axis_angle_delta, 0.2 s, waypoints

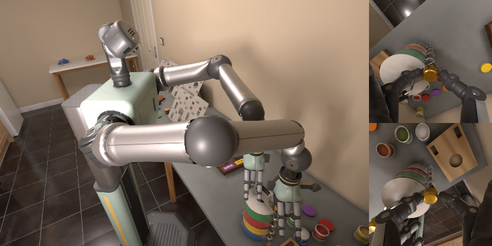R 615 -202 1024, -1 0 -100, 8 -100 -1, 29, tips 0 -24 145, 23 98 133, 0 23 146, -23 94 137. L 537 -79 1024, 0 0 -100, 6 100 0, 29, tips 0 24 144, 23 -101 131, 0 -22 147, -23 -94 136. Base. Camera 393 -649 1665, -15 82 -55, 99 13 -7

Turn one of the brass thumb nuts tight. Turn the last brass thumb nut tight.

right position: 0.0 0.0 0.0; rotation: 0.10 -0.09 -0.99 0.2; gripper: 2.5; thumb: 0.0 0.3 0.0; index: 0.0 0.5 -0.4; middle: 0.0 -0.3 0.0; ring: 0.0 0.9 -0.8
left position: 0.0 0.0 0.0; rotation: 0.12 0.11 -0.99 0.5; gripper: 2.5; thumb: 0.0 -0.2 0.1; index: 0.0 -0.1 -0.1; middle: 0.0 0.4 0.0; ring: 0.0 -0.9 -0.7
base: 0.0 0.0 0.0
